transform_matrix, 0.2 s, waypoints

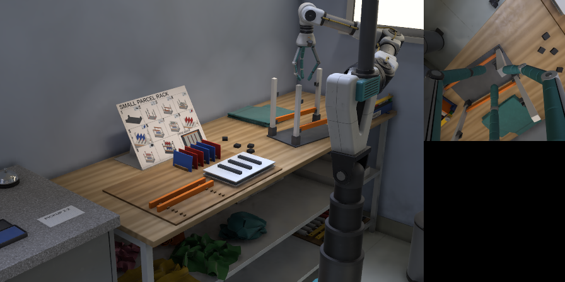R 466 -451 336, 0 0 -100, 97 23 0, 34, tips 0 -23 200, 20 12 200, -20 12 200. Base. Camera -752 1661 945, 60 -72 -36, -77 -64 0
matrix: -0.227 0.974 0.003 0.466 0.974 0.227 -0.003 -0.451 -0.004 0.002 -1.000 0.336; gripper: 0.034; thumb: 0.000 -0.023 0.200; index: 0.020 0.012 0.200; middle: -0.020 0.012 0.200
base: 0.000 0.000 0.000

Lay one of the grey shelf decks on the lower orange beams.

matrix: -0.421 0.907 0.000 0.471 0.907 0.421 0.001 -0.381 0.001 0.001 -1.000 0.330; gripper: 0.033; index: 0.020 0.011 0.199
